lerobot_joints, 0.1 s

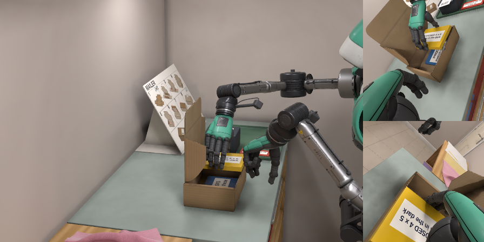R joints 93 19 -79 79 98 -63 -34, 539 83 104, 5 0 -100, 0 100 0, 96, tips 15 -15 122, 21 107 123, 4 106 125, -12 108 120, -28 101 104. L joints 7 51 35 133 82 -98 -11, 387 319 163, 0 1 -100, -80 60 0, 44, tips 15 -17 124, 23 -76 125, 6 -76 125, -10 -41 66, -22 -39 59. Torso joints 177. Base. Camera 250 1623 736, 25 -92 -31, -96 -26 -1
{"right_j1.pos": 93.4, "right_j2.pos": 18.6, "right_j3.pos": -79.4, "right_j4.pos": 79.4, "right_j5.pos": 97.8, "right_j6.pos": -63.2, "right_j7.pos": -34.5, "right_grip.pos": 100, "right_thumb_x.pos": 15.1, "right_thumb_y.pos": -14.6, "right_thumb_z.pos": 122.2, "right_index_x.pos": 21.2, "right_index_y.pos": 106.7, "right_index_z.pos": 123.4, "right_middle_x.pos": 4.3, "right_middle_y.pos": 106.4, "right_middle_z.pos": 125.5, "right_ring_x.pos": -12.3, "right_ring_y.pos": 108.0, "right_ring_z.pos": 120.3, "right_little_x.pos": -28.2, "right_little_y.pos": 101.4, "right_little_z.pos": 103.9, "left_j1.pos": 7.2, "left_j2.pos": 50.7, "left_j3.pos": 34.8, "left_j4.pos": 133.3, "left_j5.pos": 81.7, "left_j6.pos": -98.4, "left_j7.pos": -10.5, "left_grip.pos": 46, "left_thumb_x.pos": 15.2, "left_thumb_y.pos": -17.4, "left_thumb_z.pos": 124.4, "left_index_x.pos": 23.4, "left_index_y.pos": -76.3, "left_index_z.pos": 125.2, "left_middle_x.pos": 6.3, "left_middle_y.pos": -76.3, "left_middle_z.pos": 125.4, "left_ring_x.pos": -9.8, "left_ring_y.pos": -40.6, "left_ring_z.pos": 66.0, "left_little_x.pos": -21.7, "left_little_y.pos": -38.9, "left_little_z.pos": 59.4, "t1.pos": 176.9, "forward.pos": 0.0, "left.pos": 0.0, "turn_left.pos": 0.0}

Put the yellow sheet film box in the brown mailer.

{"right_j1.pos": 92.2, "right_j2.pos": 15.2, "right_j3.pos": -79.4, "right_j4.pos": 73.9, "right_j5.pos": 97.7, "right_j6.pos": -62.6, "right_j7.pos": -36.7, "right_grip.pos": 95, "right_thumb_x.pos": 15.6, "right_thumb_y.pos": 16.1, "right_thumb_z.pos": 127.3, "right_index_x.pos": 20.6, "right_index_y.pos": 87.9, "right_index_z.pos": 127.4, "right_middle_x.pos": 4.3, "right_middle_y.pos": 94.3, "right_middle_z.pos": 126.6, "right_ring_x.pos": -12.3, "right_ring_y.pos": 107.0, "right_ring_z.pos": 120.5, "right_little_x.pos": -28.2, "right_little_y.pos": 101.3, "right_little_z.pos": 104.0, "left_j1.pos": 7.2, "left_j2.pos": 50.7, "left_j3.pos": 34.7, "left_j4.pos": 133.5, "left_j5.pos": 81.7, "left_j6.pos": -98.5, "left_j7.pos": -10.3, "left_grip.pos": 46, "left_thumb_x.pos": 15.2, "left_thumb_y.pos": -16.7, "left_thumb_z.pos": 124.6, "left_index_x.pos": 23.4, "left_index_y.pos": -76.5, "left_index_z.pos": 125.3, "left_middle_x.pos": 6.8, "left_middle_y.pos": -76.6, "left_middle_z.pos": 125.3, "left_ring_x.pos": -9.8, "left_ring_y.pos": -40.6, "left_ring_z.pos": 66.2, "left_little_x.pos": -21.5, "left_little_y.pos": -38.9, "left_little_z.pos": 59.4, "t1.pos": 176.9, "forward.pos": 0.0, "left.pos": 0.0, "turn_left.pos": 0.0}
